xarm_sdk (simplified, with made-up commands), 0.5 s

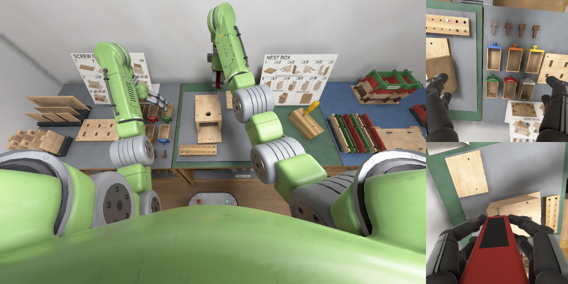R 656 -30 278, 1 -1 -100, -99 15 -1, 33, tips 20 -25 146, 18 25 145, -18 27 146, -18 -23 145. L 520 311 244, 0 -1 -100, -6 100 -1, 126, tips 18 89 137, 18 -89 137, -18 -89 137, -18 89 136. Base. Head 0 65. Camera 91 1 788, 42 0 -91, 0 -100 0
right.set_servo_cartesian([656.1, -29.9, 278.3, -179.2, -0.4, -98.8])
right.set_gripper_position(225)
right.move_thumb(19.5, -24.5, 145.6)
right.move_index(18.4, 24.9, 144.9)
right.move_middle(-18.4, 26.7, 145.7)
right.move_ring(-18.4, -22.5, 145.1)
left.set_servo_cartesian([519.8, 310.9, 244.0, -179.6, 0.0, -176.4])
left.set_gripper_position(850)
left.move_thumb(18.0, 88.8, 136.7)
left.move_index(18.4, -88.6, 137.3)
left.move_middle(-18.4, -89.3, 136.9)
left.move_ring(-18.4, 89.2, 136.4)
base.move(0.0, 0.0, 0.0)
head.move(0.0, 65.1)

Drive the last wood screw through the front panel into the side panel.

right.set_servo_cartesian([641.4, -21.3, 297.1, -179.2, 0.0, -99.7])
right.set_gripper_position(126)
right.move_thumb(18.4, 15.5, 122.7)
right.move_index(18.4, -26.5, 112.0)
right.move_middle(-18.4, -27.3, 110.9)
right.move_ring(-18.4, 26.6, 112.2)
left.set_servo_cartesian([521.8, 311.0, 242.8, -179.7, 0.0, -176.4])
left.set_gripper_position(848)
left.move_thumb(18.0, 88.7, 136.7)
left.move_index(18.4, -89.4, 136.4)
left.move_middle(-18.4, -90.0, 136.3)
left.move_ring(-18.4, 89.7, 136.6)
base.move(-0.1, -0.2, 0.0)
